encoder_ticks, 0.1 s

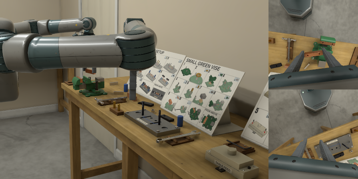R joints 97 51 -87 118 -82 95 -83, 525 -257 188, 0 0 -100, 50 87 0, 52. L joints 91 58 -84 100 -88 96 -121, 600 382 161, 0 -1 -100, -29 96 -1, 75. Torso joints 709. Base. Camera -81 -1322 535, 48 84 -26, 87 -49 2
3154,2632,1057,3392,1115,3132,1107,52,3083,2706,1094,3187,1045,3145,675,75,709,0,0,2048

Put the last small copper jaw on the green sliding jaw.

3154,2632,1057,3391,1114,3132,1107,52,3069,2776,1098,3183,1035,3139,435,65,709,0,0,2048
